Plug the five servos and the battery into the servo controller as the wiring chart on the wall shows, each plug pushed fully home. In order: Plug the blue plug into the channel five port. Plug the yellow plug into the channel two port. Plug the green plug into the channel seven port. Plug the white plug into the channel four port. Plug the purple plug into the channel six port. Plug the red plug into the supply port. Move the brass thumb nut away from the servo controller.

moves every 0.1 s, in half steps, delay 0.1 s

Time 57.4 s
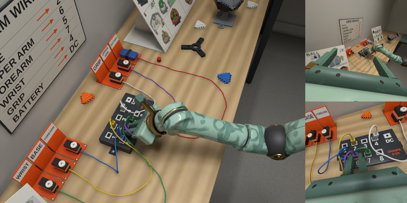C554 R471695363434570528539500592014e578677339 L476607244468524592594517528110e533639153

R502500499500500500510
R502500499500500500508
hold
hold
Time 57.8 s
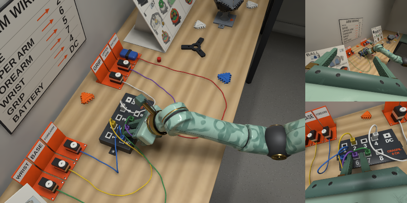C554 R472695363434570528539500592022e578678339 L476607244468524592594517528110e533639153

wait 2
R506494499
R514488497
R527482495
R536476495502498499500
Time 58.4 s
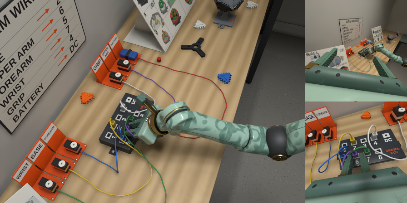C554 R474694362434570528539500592022e580679338 L476607244468524592594517528110e533639153

R539472498509490495500e523512506
R541470501519480493500e524510519
R539470502535462484500e526506536
R540474504552446478500e527500556
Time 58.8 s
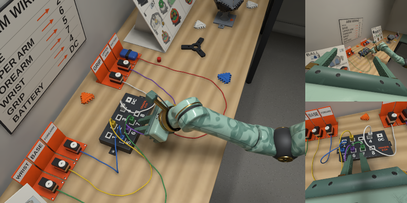C554 R482688362434569527528489595022e585681342 L476607244469524592595517528110e533639153

R541474506561436475500e530494570
R541476506564432471500e529488577
R543478505566430470500
R546482506566428470500
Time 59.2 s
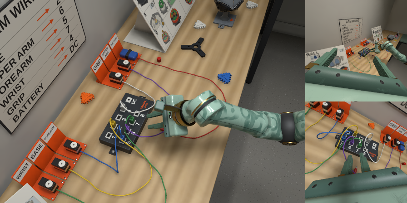C554 R491682363434570528478446582022e592679357 L476607244469524592595517528110e533639153

R546486506566428470500
R547494505566430470500
R547504503566430470500
R543516500566428470500
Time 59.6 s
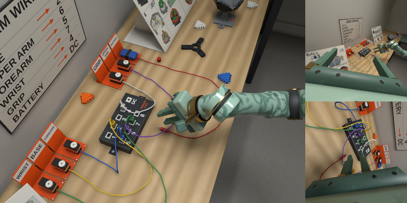C554 R501680364435570529435429525022e600672374 L476607244469524592595517528110e533639153

R536528499566428470500
R527538500564430471500
R517542498564430471500
R509540500564430471500
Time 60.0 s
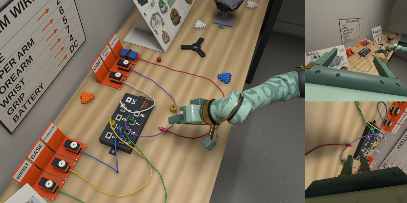C554 R508687364435570529426450454022e605663385 L476607244468524592594517528110e533639153

R503534501558434472500
R501528502551442476500
R501518502538458482500
R502510499524474490500
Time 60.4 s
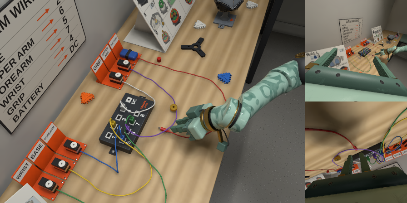C554 R509694364435570529449488415022e605658389 L476607244468524592594517528110e533639153

hold
R500500500502498499500
hold
R500498500500500500500
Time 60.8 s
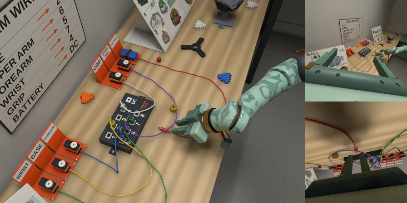C554 R509695364435570529459500409022e604657390 L476607244468524592594517528110e533639153

R500502500
R505516497
R507530496
R497534499
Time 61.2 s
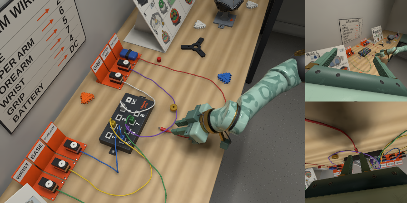C554 R509698364435570529459500409022e605658389 L476607244468524592594517528110e533639153

R485532506
R472522512
R464508517
R465502516
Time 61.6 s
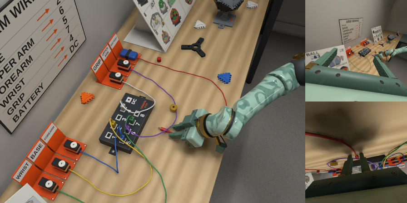C554 R505703366435570529459500409022e601659387 L476607244468524592594517528110e533639153

R470500511
R483498507
hold
hold
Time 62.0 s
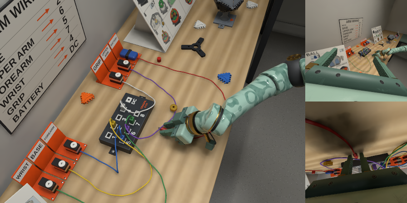C554 R500704368435571529459500409022e599659387 L476607244468524592594517528110e533639153

hold
hold
R500500500500500500478
hold
hold
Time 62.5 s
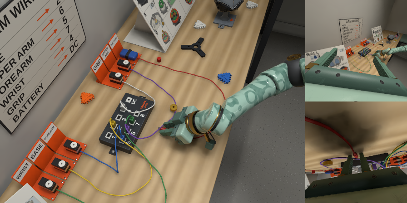C554 R499703368435570529459500409011e599659387 L476607244468524592594517528110e533639153

hold
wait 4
R502496499
R502490499
R501480502
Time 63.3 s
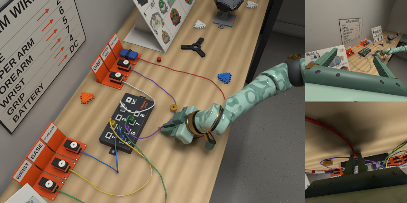C554 R500703368435570529459500409010e599659387 L476607244468524592594517528110e533639153

R501474502
R500478500
R500488500
hold
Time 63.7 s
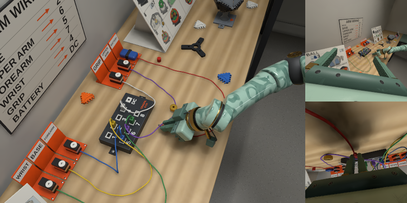C554 R500699368435571529459500409010e598657388 L476607244468524592594517528110e533639153

hold
hold
R502490499
R502480499498502501500
R499466503491510505500
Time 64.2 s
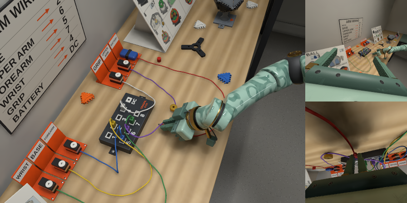C554 R500697368435570529459500409010e598657388 L476607244468524592594517528110e533639153

R495454507481520507500
R489450513465538516500
R483454515451554523500
R477460521442564528500
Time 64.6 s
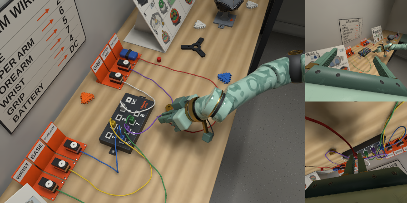C554 R498688370435570529441478422011e598656388 L476607244468524592594517528110e533639153

R473464525438568528500
R470470529436570529500
R467474533437570530500
R465482532437570530500
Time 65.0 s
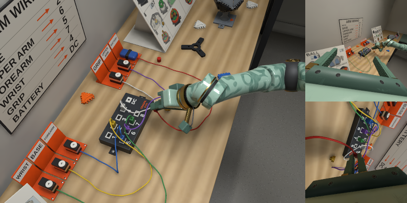C554 R491680376434570529425435488010e594662382 L476607244468524592594517528110e533639153

R463488533436568529500
R462492535436568529500
R462496535437570530500
R463502533435570531500
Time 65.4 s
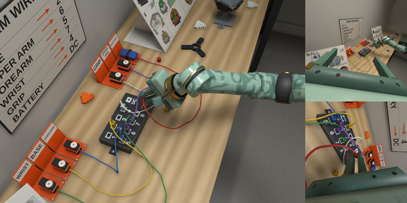C554 R482678384434569528453432556010e587666374 L476607244468524592594517528110e533639153

R463508533437568530500
R466514534437568530500
R466520531437568530500
R473528525440564527500
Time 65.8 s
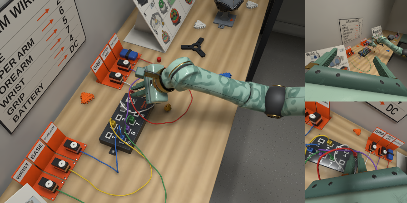C554 R476681390433568528498460592010e581669366 L476607244468524592594517528110e533639153

R479532520448556525500
R486528512463540519500
R494524505477524512500
R497518504489512506500
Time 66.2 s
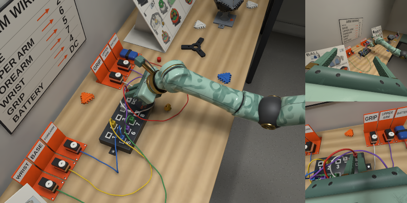C554 R471688393432568528535496593010e576670358 L476607244468524592594517528110e533639153

R499510503
R500504500
hold
hold
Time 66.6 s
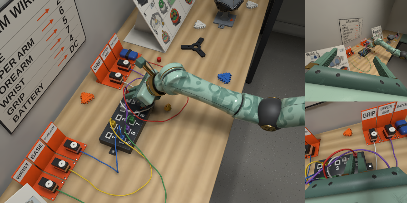C554 R471690394432568529539500592010e576671357 L476607244468524592594517528110e533639153

R503508501497500499500
R503516501495500498500
R503516501
R502514499
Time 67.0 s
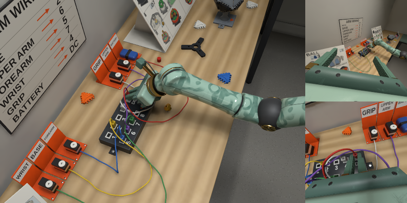C554 R471692394433569527539501592010e576671357 L476607244468524592594517528110e533639153

R502514499
R502512499
hold
R500508500
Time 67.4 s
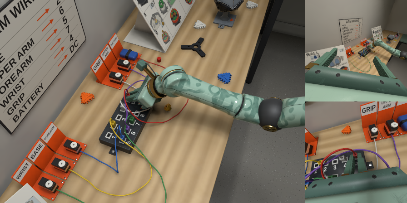C554 R471694394432568528539501592010e577671357 L476607244468524592594517528110e533639153

hold
hold
R502510499
R502514499
R502520499
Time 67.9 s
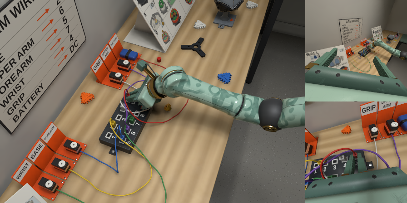C554 R471694394432568528539501592010e577671357 L476607244468524592594517528110e533639153

R502526499
R502526499
hold
R502512499
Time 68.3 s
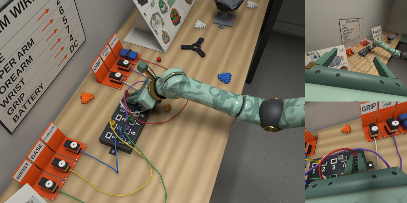C554 R471696394431567528539501592010e578672357 L476607244468524592594517528110e533639153

R502504499
R502500499
R502496499
R502498499
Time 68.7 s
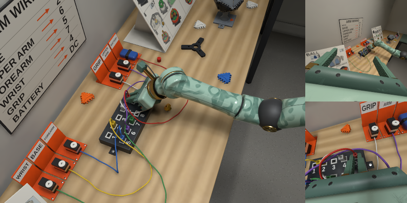C554 R471696394433569527539501592010e577671357 L476607244468524592594517528110e533639153

hold
R502500499
hold
hold
R502500499500500500512
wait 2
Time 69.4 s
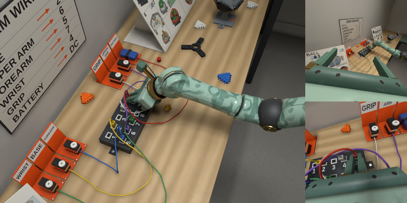C554 R471696394433569527539501592022e577671357 L476607244468524592594517528110e533639153

hold
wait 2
R519486497
R537470494
R555456496
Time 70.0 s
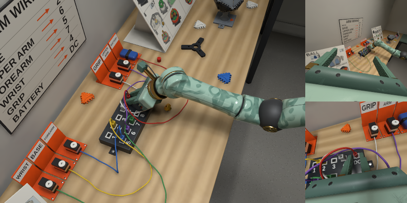C554 R473695394432569527539501592022e578672357 L476607244468524592595517528110e533639153

R564444501
R567436508
R566432515
R560432521
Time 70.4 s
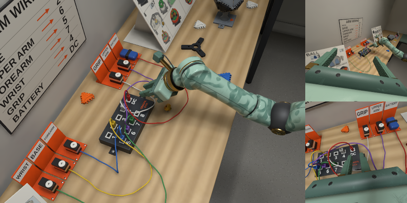C554 R487681394432568527539501592022e587677358 L476607244469524592595517528110e533639153

R553436524
R540450520
R526466516
R514482509
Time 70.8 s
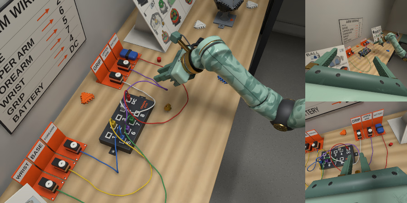C554 R497669398432568527539502592022e589676361 L476607244468524592594517528110e533639153

R505494504
hold
hold
R502508495497500490522
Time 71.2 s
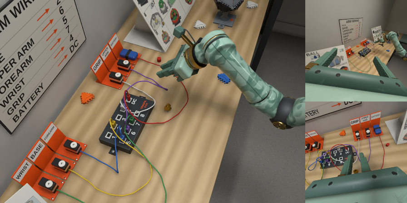C554 R498668399432569527539502592022e589676361 L476607244468524592594517528110e533639153

R502516487493500483500
R502526483490502476500
R504532482486502469500
R506532481487502466500
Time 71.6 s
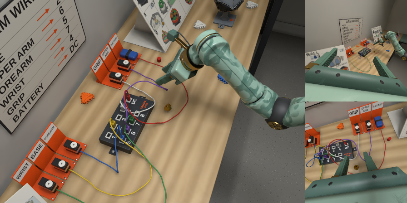C554 R499673396443579523539502592044e584674360 L476607244468524592594517528110e533639153

R507532483487500466500
R507532483484500465500
R508532485484502465500
R508532485486502464500
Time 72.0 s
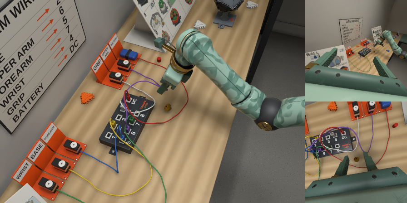C554 R500680393466593514540502592044e575670357 L476607244468524592594517528110e533639153

R509530486486502464500
R508530489487502466500
R508530489487500466500
R507528492487500466500
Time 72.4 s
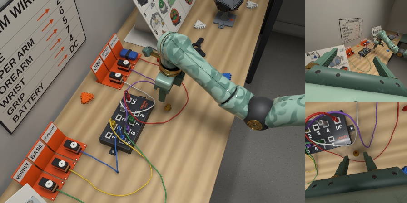C554 R502688390494600502541500591044e563661354 L476607244468524592594517528110e533639153

R507524492486502469500
R506520495491502478500
R505518497495500487500
hold
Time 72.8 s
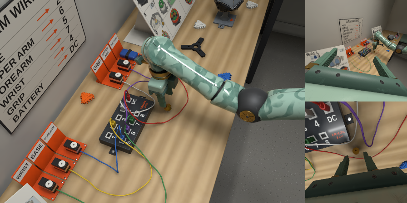C554 R503693388512599495542500591044e558654355 L476607244468524592594517528110e533639153

hold
R500500500
hold
hold
